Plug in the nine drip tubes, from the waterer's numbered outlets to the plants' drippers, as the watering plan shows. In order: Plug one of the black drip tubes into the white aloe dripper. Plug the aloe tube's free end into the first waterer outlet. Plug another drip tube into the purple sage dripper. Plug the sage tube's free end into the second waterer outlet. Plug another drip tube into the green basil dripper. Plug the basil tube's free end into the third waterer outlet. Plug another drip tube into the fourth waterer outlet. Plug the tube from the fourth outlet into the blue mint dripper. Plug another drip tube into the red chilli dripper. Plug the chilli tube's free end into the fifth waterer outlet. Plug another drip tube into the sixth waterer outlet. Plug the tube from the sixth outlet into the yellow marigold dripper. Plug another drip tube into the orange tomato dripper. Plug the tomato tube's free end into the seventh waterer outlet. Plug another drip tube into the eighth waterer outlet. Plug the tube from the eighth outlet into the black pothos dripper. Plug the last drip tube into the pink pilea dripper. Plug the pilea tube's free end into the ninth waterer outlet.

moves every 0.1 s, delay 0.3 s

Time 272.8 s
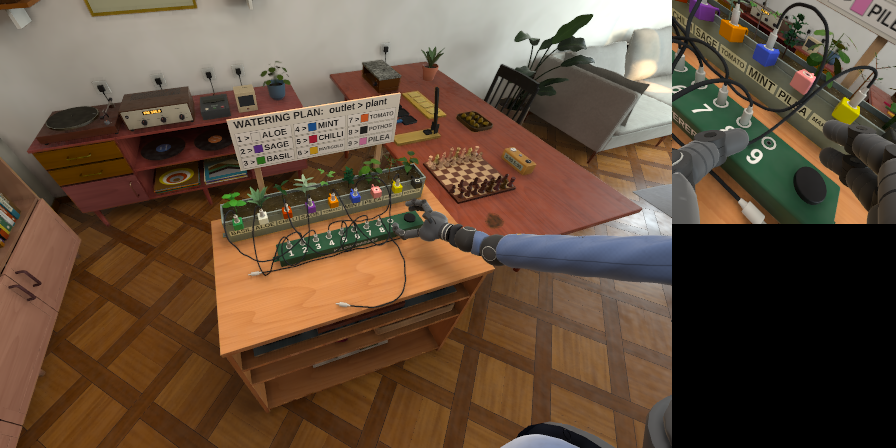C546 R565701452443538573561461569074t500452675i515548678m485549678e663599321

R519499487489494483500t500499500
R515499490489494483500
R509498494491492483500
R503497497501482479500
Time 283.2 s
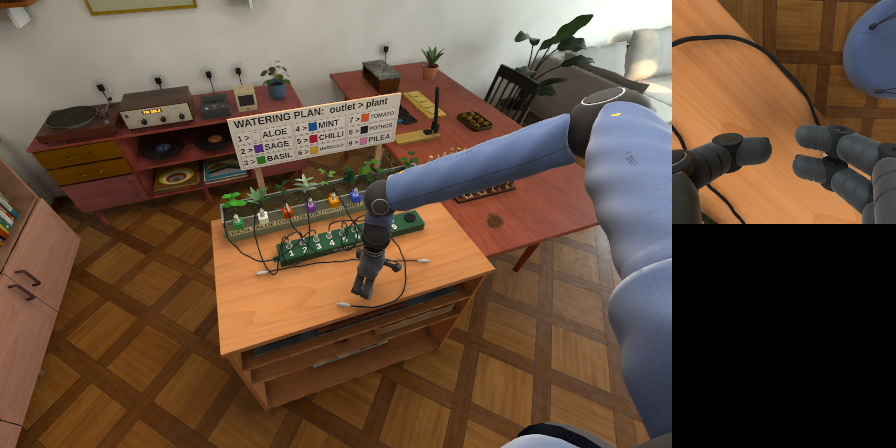C547 R523711382498600500455499411018t500478657i515519659m485519659e616565368

R487518490500486500500
R496516495500490500500
R499510499500494501500
R500504500500497501500
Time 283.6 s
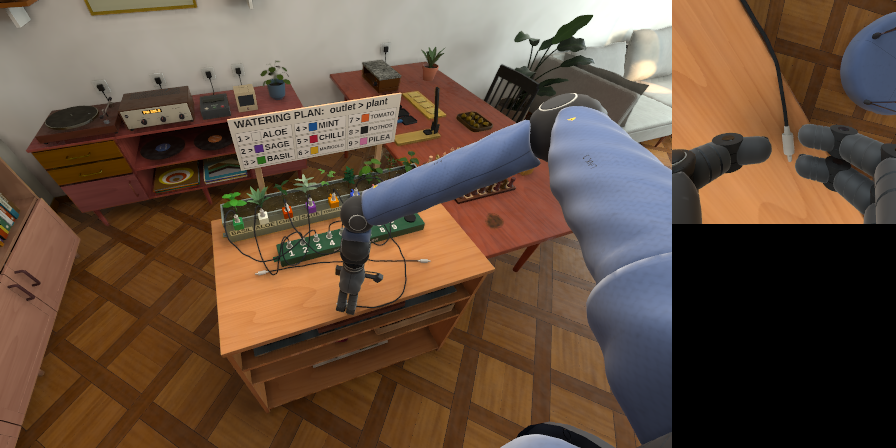C546 R511717374497600501476500403022t500477659i515522660m485522660e603569373

hold
hold
R499503499500499500500
R500507499
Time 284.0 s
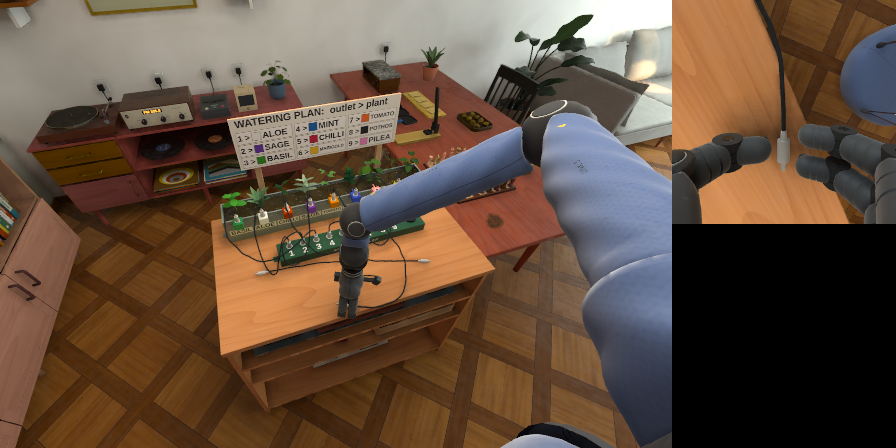C547 R510721373497600500484500401022t500477659i515522660m485522660e601572373

R500511499501498500500
R500511500501497501500t500505500i500496500m500496500
R500509499500497501500t500506500i500495500m500495500
R500505499500498500500i500495500m500495500
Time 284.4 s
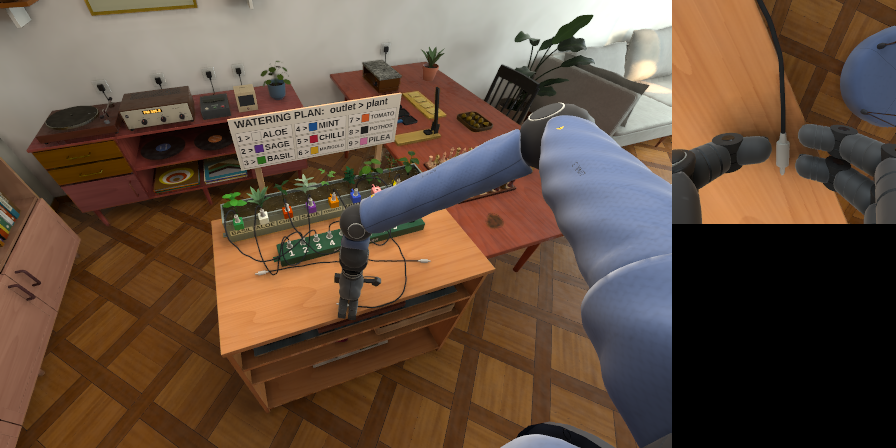C546 R510724373497600500485500401022t500477659i515522660m485522660e601573373

Rt500504500i500495500m500495500
R499500499i500495500m500495500
Rt500503500i500495500m500495500
Rt500498500i500495500m500499500
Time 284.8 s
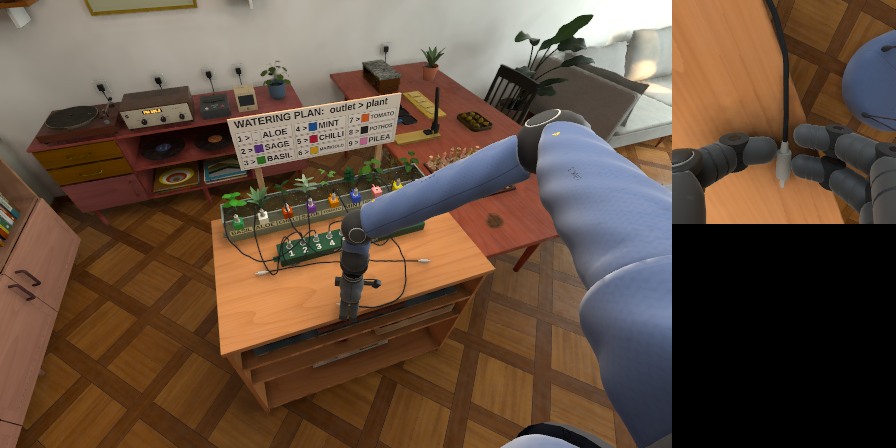C547 R510727374496600500489500401012t500483659i515517660m485517660e600576373

Ri500495500m500501500
Ri500495500
Ri500495500
Ri500495500
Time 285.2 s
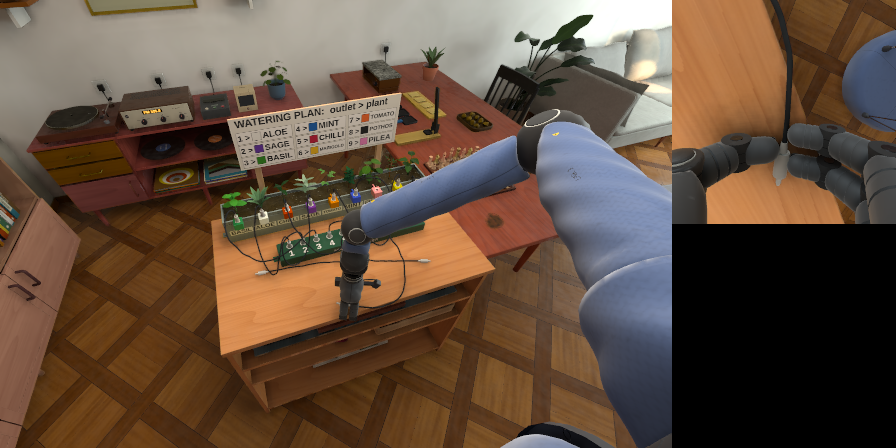C546 R510728374496600500489500401007t500483659i515512660m485514660e600576373

Ri500495500
Rt500504499i500498499m500497499
Rt500510495i500495496m500492496
Rt500513493i500493495m500490495
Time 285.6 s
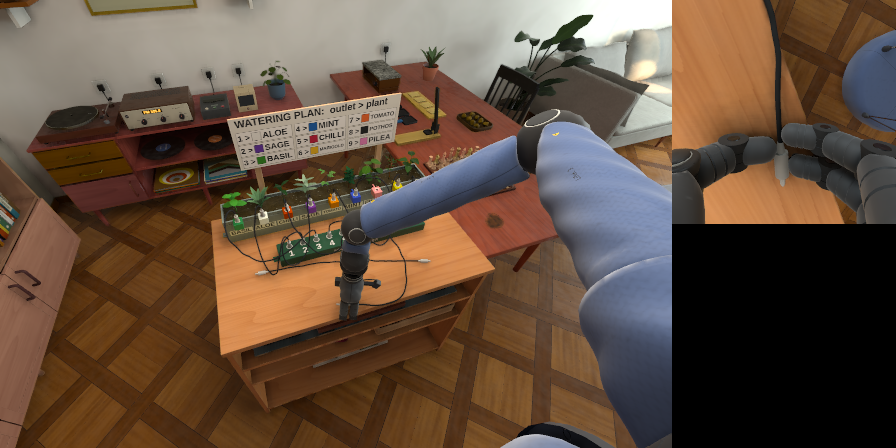C546 R510728374496600500489500401007t500482659i515506660m485515660e600576373

R499496499m500490495
R499492498t500510495i500493496
R499488499t500511494i500492495m500490495
R499485499e502490501
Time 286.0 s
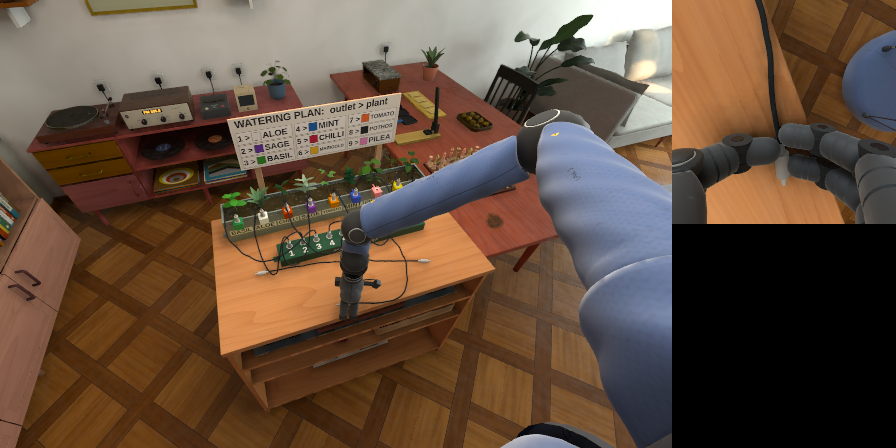C547 R510728374496600500489500401001t500486658i515504659m485514660e600576373

R499489500t500511494m500489495
hold
R500499498
Rt500512494
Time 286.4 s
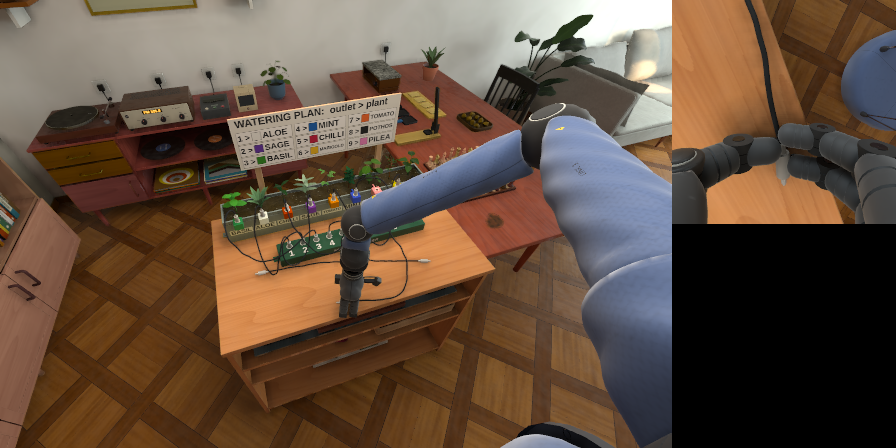C547 R510723374496600501489500401000t500486658i515504659m485514660e601573373

R500498499i500491495
R500494499501497500500
R500489498502493501500m500488494
R501480497503488502500
R504470497505485502500
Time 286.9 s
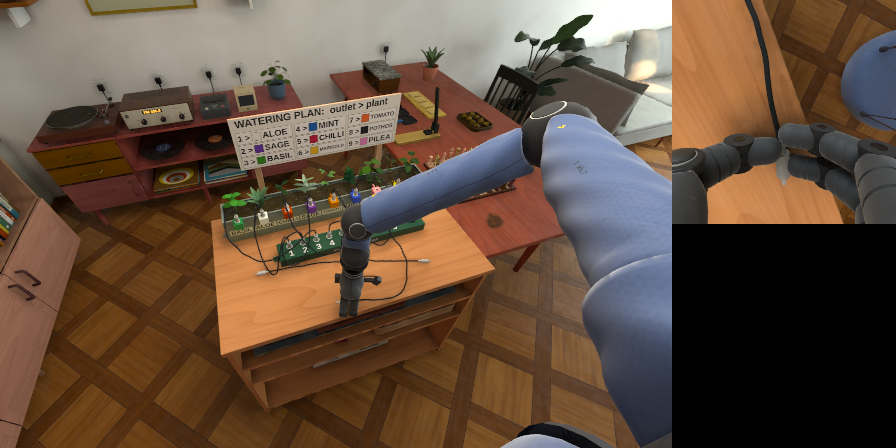C547 R510723374496600500489500401000t500486658i515504659m485514660e601572373

R507458498506483502500t500513492i500490494m500487494e522469495
R513453498506483502500e529462492
R522454503506483502500t500514491i500489493m500486493
R531460508506483502500t500515491i500488493
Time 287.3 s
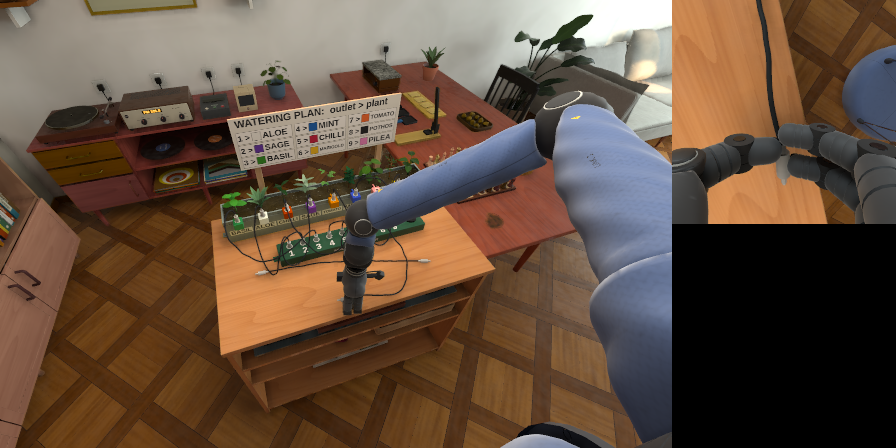C547 R511715373493600505505505400000t500486658i515504659m485514660e606566372

R538468513506483502500
R542474515507483501500e555479467
R545478517508484501500m500485493e554484464
R544481518508484501500e556490459
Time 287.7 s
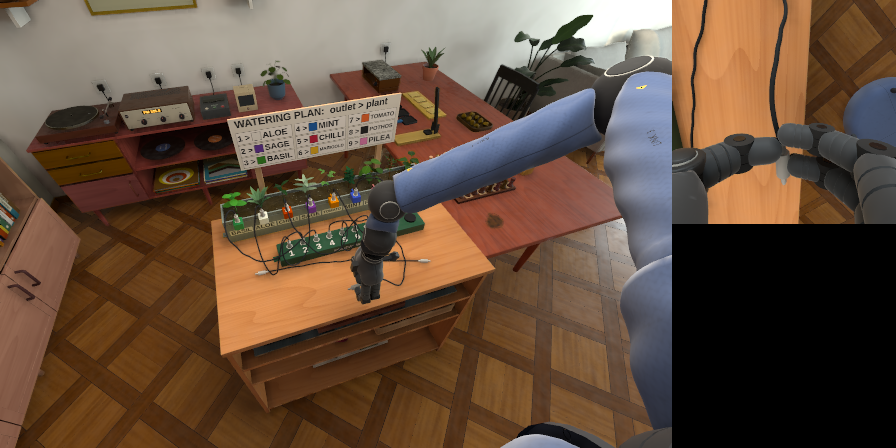C546 R521696375488599512530515406000t500486658i515504659m485514660e621551367

R545483520509484501500e554493456
R545485521509484501500
R544487523510484500500
R542485526511485500500e545509452
